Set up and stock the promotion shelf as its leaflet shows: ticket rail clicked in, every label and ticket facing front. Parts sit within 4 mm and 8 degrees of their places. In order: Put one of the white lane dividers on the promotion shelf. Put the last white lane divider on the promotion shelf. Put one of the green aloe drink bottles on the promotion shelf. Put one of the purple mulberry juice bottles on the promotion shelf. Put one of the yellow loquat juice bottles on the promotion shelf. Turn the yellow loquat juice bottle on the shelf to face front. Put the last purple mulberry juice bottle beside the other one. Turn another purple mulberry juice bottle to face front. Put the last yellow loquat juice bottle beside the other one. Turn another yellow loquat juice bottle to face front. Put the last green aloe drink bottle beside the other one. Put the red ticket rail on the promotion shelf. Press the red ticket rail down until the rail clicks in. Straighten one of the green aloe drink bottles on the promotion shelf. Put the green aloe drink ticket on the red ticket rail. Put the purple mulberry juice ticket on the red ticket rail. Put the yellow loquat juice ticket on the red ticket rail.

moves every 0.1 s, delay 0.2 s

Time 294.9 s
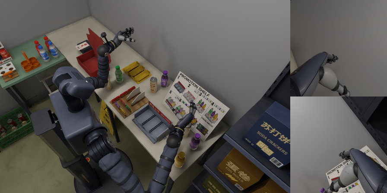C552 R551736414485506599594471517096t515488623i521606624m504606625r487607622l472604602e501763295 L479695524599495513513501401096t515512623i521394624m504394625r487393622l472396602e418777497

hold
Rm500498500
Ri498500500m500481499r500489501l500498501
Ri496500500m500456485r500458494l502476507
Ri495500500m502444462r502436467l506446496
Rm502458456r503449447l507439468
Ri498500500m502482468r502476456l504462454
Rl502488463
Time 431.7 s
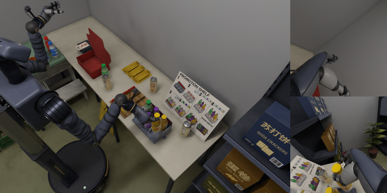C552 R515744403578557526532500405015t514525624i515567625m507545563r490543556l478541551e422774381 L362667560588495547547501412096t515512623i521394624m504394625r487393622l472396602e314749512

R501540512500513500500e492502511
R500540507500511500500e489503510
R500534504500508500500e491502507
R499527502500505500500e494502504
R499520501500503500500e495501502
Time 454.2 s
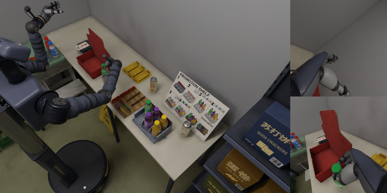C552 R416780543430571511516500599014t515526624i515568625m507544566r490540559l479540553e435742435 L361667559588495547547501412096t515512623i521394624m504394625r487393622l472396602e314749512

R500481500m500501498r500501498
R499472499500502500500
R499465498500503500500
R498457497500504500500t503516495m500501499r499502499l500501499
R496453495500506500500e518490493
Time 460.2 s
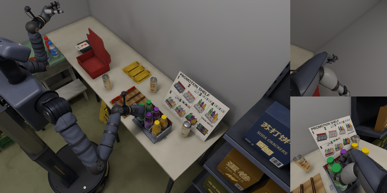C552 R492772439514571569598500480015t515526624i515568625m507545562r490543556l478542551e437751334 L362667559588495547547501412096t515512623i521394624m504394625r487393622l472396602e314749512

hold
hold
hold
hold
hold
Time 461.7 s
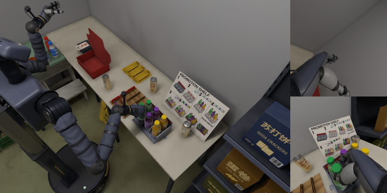C552 R492772439514571569598500480015t515526624i515568625m507545562r490543556l478542551e437751334 L362667559588495547547501412096t515512623i521394624m504394625r487393622l472396602e314749512

R500514498
R500511498t501516496
R500505499
hold
hold
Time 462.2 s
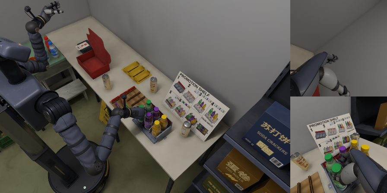C552 R492777438514571570598500480015t515526624i515568625m507545562r490543556l478542551e434752334 L362667559588495547547501412096t515512623i521394624m504394625r487393622l472396602e314749512

hold
R500501500t501512497i502488497
Rt500504499i500496499
Rt500499500i500501500
Rt500498500i500502500
Rt500497500i500503500
Rt500496500i500504500
Rt500494500i500505500m500499505r500498504l500498504
Rm500499506r500499504l500499503
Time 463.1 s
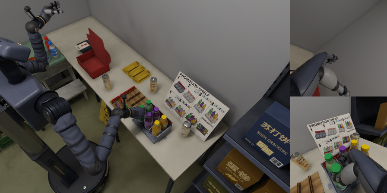C552 R491777438514571569598500480019t515523624i515570625m507545562r490543556l478542551e434753334 L361667559588495547547501412096t515512623i521394624m504394625r487393622l472396602e314749512

Rt500498500m500500506r500498507l501498506
Rm500500506r500500504
R500498500m500499505r500500504l500500503
R499491498m500499504r500500502l500500502
R499483496m500499503r500500502e507490493
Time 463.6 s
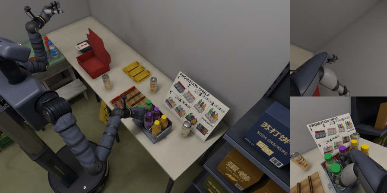C552 R491778438514571569598500480026t515518624i515575625m507545569r490541562l478540556e434753334 L361667559588495547547501412096t515512623i521394624m504394625r487393622l472396602e314749512

R498477496498497499500l501499502
R496475499497494499500t500504500i500496500r500499502
R493481507495489499500t500505500
R490489513494485499500t500505500i500496500
R490498515493484498500t500505500i500496500
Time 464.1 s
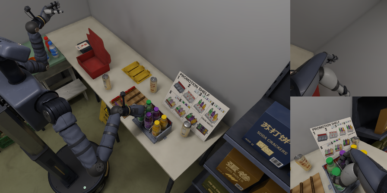C552 R490768437512572568599499484024t515519624i515574625m507543574r490541565l479539559e439746331 L361667559588495547547501412096t515512623i521394624m504394625r487393622l472396602e314749512

R491503515493484497500t500504500i500496500
R491506515493483497500t500501500i500499500e520481504
R490506515493483497500t500506499i500495499m500500499r500500499l500500499
R491506514493483496500t499502500i499498500m500501500r501500500l500500501
R491507514494483495500t500505499i500495499m500500499r500500499l500500499
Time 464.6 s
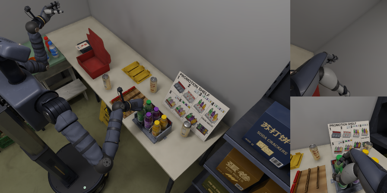C552 R484768445496580559599494515015t515526624i516568625m507543574r490540566l479539559e450736332 L361667559588495547547501412096t515512623i521394624m504394625r487393622l472396602e314749512

R490507515495483495500t500499500i500500501m500500501r500500501l500500501
R490506515495483495500
R490506515495483494500
R490507515495483494500
R490507514496483494500
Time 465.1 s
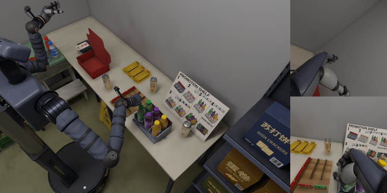C552 R479772452486587546588489546011t515528624i515566626m507543574r490540566l478539560e457732337 L361667559588495547547501412096t515512623i521394624m504394625r487393622l472396602e314749512

R490506514497483493500
R490507514497483493500
R489507515497483493500
R489507515498484492500
R489506515499483492500
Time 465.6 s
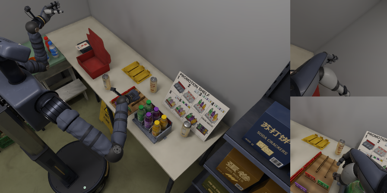C552 R473776460485593534566484573012t515528624i515566626m507543575r490540566l478539560e461733344 L361667559588495547547501412096t515512623i521394624m504394625r487393622l472396602e314749512

R490507514499483493500
R489507514499483493500
R489507514500483492500
R490507513501484492500
R489507513502484492500
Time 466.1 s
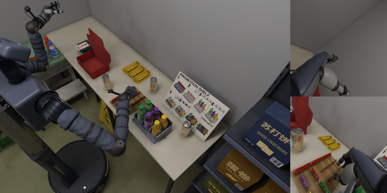C552 R467780468488596527537479590012t515528624i515566626m507543575r490540566l478539560e464735352 L361667559588495547547501412096t515512623i521394624m504394625r487393622l472396602e314749512

R489507514502483492500
R489507514502483493500
R490507513502483493500
R490507513503483493500
R489507513504483493500
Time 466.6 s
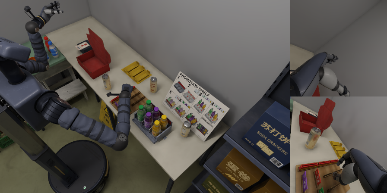C552 R461784475494596527503473596012t515528624i515566626m507543575r490540566l478539560e466735360 L361667559588495547547501412096t515512623i521394624m504394625r487393622l472396602e314749512

R489508513505483493500
R490508513505483494500
R491510512505483494500
R492512510505483494500
R493515508506483495500
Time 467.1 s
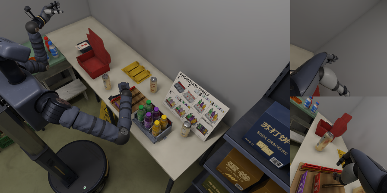C552 R456788483497594533469468589012t515528624i515566626m507543575r490540566l478539560e467737368 L361667559588495547547501412096t515512623i521394624m504394625r487393622l472396602e314749512

R494517507506483495500
R496519505506485496500
R497520504505488497500
R498520502504492498500
R499517501502495498500
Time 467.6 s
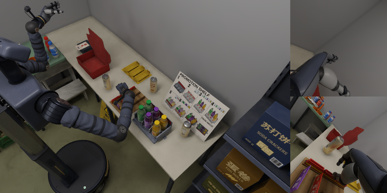C552 R452797488494591542441463571012t515528624i515566626m507543575r490540566l478539560e462745376 L361667559588495547547501412096t515512623i521394624m504394625r487393622l472396602e314749512

R499510500
hold
R500501499500500500500
hold
hold
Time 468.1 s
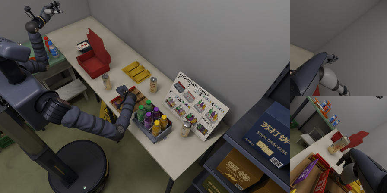C552 R451804488492589544434462565012t515528624i515566626m507543575r490540566l478539560e458750379 L361667559588495547547501412096t515512623i521394624m504394625r487393622l472396602e314749512

R500505503
R499510506
R499513507
R499514507
R499512505
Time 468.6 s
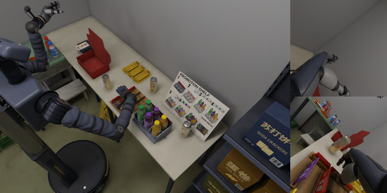C552 R451806489492589544434462565012t515528624i515566626m507543575r490540566l478539560e457751381 L361667559588495547547501412096t515512623i521394624m504394625r487393622l472396602e314749512

R499509504
hold
R500501501
hold
Rt500504500i500493499
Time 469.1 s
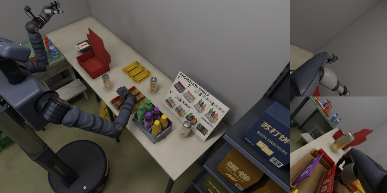C552 R451811492492589544434462564012t515528624i515566626m507543575r490540566l478539560e455754385 L361667559588495547547501412096t515512623i521394624m504394625r487393622l472396602e314749512

hold
Ri500494500
Rt500503500i501496500
Rt500503500i501496500
Rt500503500i501495500
Rt500505499i501493498m500500499r500500499l501500499
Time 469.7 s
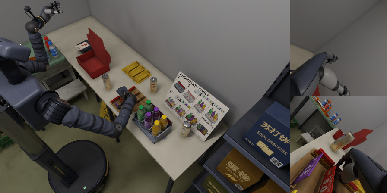C552 R451811492492589544434462565004t515532624i516559626m507543575r490540566l478539560e455754385 L361667559588495547547501412096t515512623i521394624m504394625r487393622l472396602e314749512

Rt502520493i504479491m500500497r500500497l501500498
Rt504533484i507468481l501500497
Rt504537480i504465477m500500497r500500497
Rt502539480i498466478m500500497r500500497l501500497
Ri505465478m500500497r500500497
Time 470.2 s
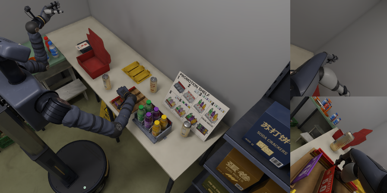C552 R451811493492589545434462565001t518533624i525554625m507543572r490540564l479539558e455754385 L361667559588495547547501412096t515512623i521394624m504394625r487393622l472396602e314749512

Rt507538480i507466479m500500497r500500497l501500498
Rm500500497r500500497l500500498
hold
R500495500m500500497r500501497l500500498
R500487500
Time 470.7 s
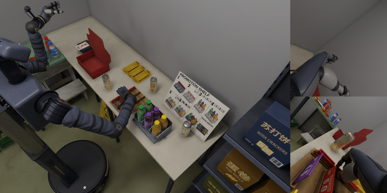C552 R451812492492589544434462565000t514534624i517554625m507543568r490540560l479539555e455754385 L361667559588495547547501412096t515512623i521394624m504394625r487393622l472396602e314749512

R499477498500501500500t508538480m500500497l500501498e512488490
R497468494500504500500
R493466487500508500500i507467480m500501498r499501499l500501499
R486470477500513500500
R482478471500515500500
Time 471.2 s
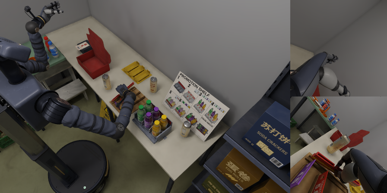C552 R450802491494589544436462567000t513534624i517554624m507544564r491541557l479540552e459749380 L361667560588495547547501412096t515512623i521394624m504394625r487393622l472396602e314749512

R482487472501514500500t510538479m500501499r500502499l500501499
R482494474501512501500e493498468
R482498473500512501500e478514464
R484501469500514501500
R486502465500516500500
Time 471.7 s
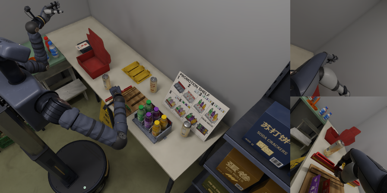C552 R442792477505589545454462580000t513535623i517554625m507545563r490543556l478541551e463740360 L361667559588495547547501412096t515512623i521394624m504394625r487393622l472396602e314749512

R490503461500517500500t511538480l500501500
R496503458500518500500
R502504458500519499500
R508505459499519499500
R513505459499518499500
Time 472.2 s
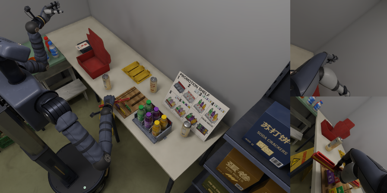C552 R436793457516589542480461590000t513534624i517554625m507545562r490543556l478542551e441750336 L361667559588495547547501412096t515512623i521394624m504394625r487393622l472396602e314749512

R517505461499518499500
R522506463499519500500
R526506466499519500500t511538479
R530505471500518499500
R534505476500518499500
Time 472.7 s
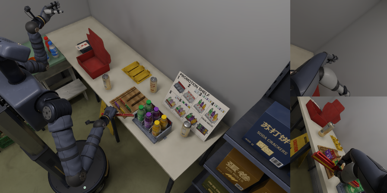C552 R445795435530589533512462592000t514534624i517554625m507545562r490543556l478542551e413749319 L361667559588495547547501412096t515512623i521394624m504394625r487393622l472396602e314749512

R537505481499518500500
R540504486499518500500
R542503492500519500500
R542504496500518500500i507468481
R542506498499517500500
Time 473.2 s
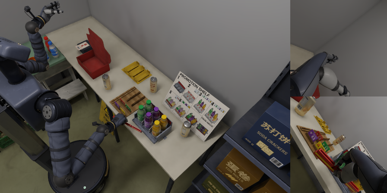C552 R464797422540589521541462583001t516534624i517554625m507545562r490543556l478542551e399754321 L361667559588495547547501412096t515512623i521394624m504394625r487393622l472396602e314749512

R540509499499515499500
R534513500500510499500
R524516501500506500500
R513515502
R505512502t501537480
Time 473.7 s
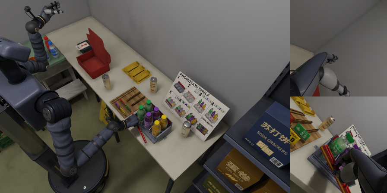C552 R486801420544589509563462568000t521535624i516555625m507545562r490543556l478542551e399766338 L361667559588495547547501412096t515512623i521394624m504394625r487393622l472396602e314749512

R501511500i508466480
R501510501t501535482i508465479
hold
Rt501533483i508463478 L503500501
hold
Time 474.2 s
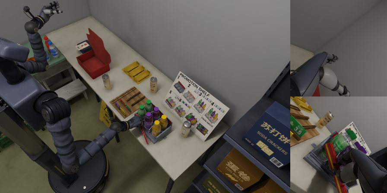C552 R490804421545589509564461566000t520537623i516557625m507545562r490543556l478542551e400768341 L360667559588495547547501412096t515512623i521394624m504394625r487393622l472396602e314749512

R500506500
R500501500t501531484i509461476
R498495499
R496489497
R495484495 L500500500
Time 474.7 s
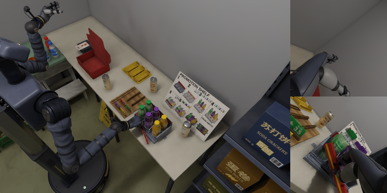C552 R490804421544589508565462566000t520538622i516558626m507545562r490543556l478542551e401768341 L361667559588495547547501412096t515512623i521394624m504394625r487393622l472396602e314749512

R493484494t500533483
R494487495
R496491497
R498494498 L501500500
hold
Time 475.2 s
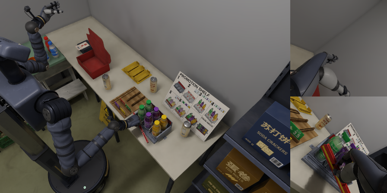C552 R487797419544589508565462566000t519537623i516557625m507545562r490543556l478542551e400766337 L361667559588495547547501412096t515512623i521394624m504394625r487393622l472396602e314749512

hold
hold
Rt500534482
hold
hold
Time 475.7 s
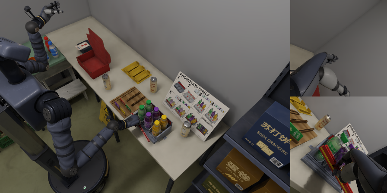C552 R487795418544589508565462566000t518536623i516557625m507545562r490543556l478542551e399765336 L361667559588495547547501412096t515512623i521394624m504394625r487393622l472396602e314749512

hold
R500500500
Rt510533483i508463477
hold
hold
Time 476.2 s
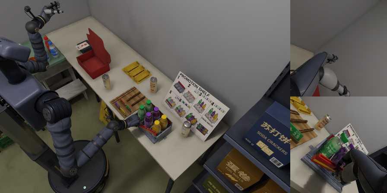C552 R487796418544589508565462566000t510537622i516556625m507545562r490543556l478542551e400765336 L361667559588495547547501412096t515512623i521394624m504394625r487393622l472396602e314749512

hold
hold
Rt511531485i507466480
R499500500t510527488i506469484
R498500499t510525489i505472486
R497500498t509524490i504475488
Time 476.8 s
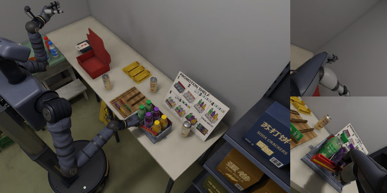C552 R487796418544589508565462566000t511536623i517556625m507545562r490543556l478542551e400765336 L361667559588495547547501412096t515512623i521394624m504394625r487393622l472396602e314749512

R497500497t509523491i504477489
R497500497t508522491
R497500497i503478490
R497500497t505521492i503479491
Rt503521492
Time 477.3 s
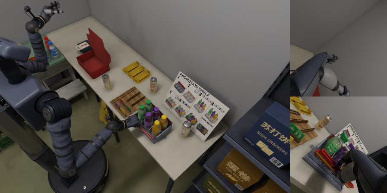C552 R485796417544589508565462566001t516535624i517555625m507545562r490543556l478542551e398765335 L361667559588495547547501412096t515512623i521394624m504394625r487393622l472396602e314749512

hold
R499500500t501520492i503480491
hold
hold
Rt503520493i499479490
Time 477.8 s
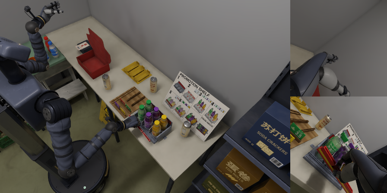C552 R485796416544589508565462566001t518534624i520556626m507545562r490543556l478542551e397764334 L361667559588495547547501412096t515512623i521394624m504394625r487393622l472396602e314749512

Rt506518494i498481491
R499499499t506516495i498483492
R498499498t506515495i501486494
R497501497t503514495i502489495
R496502497i502490496
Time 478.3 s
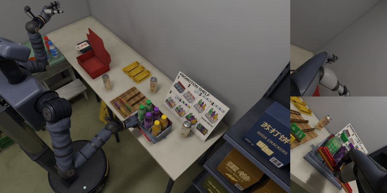C552 R484796416544589508565462566002t518533624i516555625m507545562r490543556l478542551e397764334 L361667559588495547547501412096t515512623i521394624m504394625r487393622l472396602e314749512

R497504498t500513496
R498506498t500512496
R499508499
R499508499t499511497i501490497
R499508500
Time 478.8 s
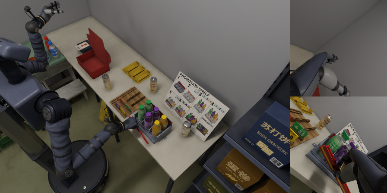C552 R483798415544589508565462566002t519534624i517556625m507545562r490543556l478542551e394764334 L361667559588495547547501412096t515512623i521394624m504394625r487393622l472396602e314749512

R499508500
R500506500
R500504500
hold
hold
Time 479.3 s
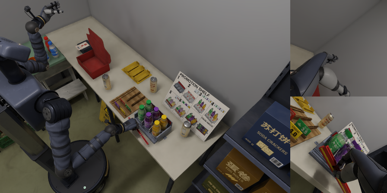C552 R483802415544589508565462566002t517534624i516556626m507545562r490543556l478542551e393764335 L361667559588495547547501412096t515512623i521394624m504394625r487393622l472396602e314749512

hold
Rt500515495i502485494
R500498500t500516494i503484493
R500495500t500518494i503483493
R500493499
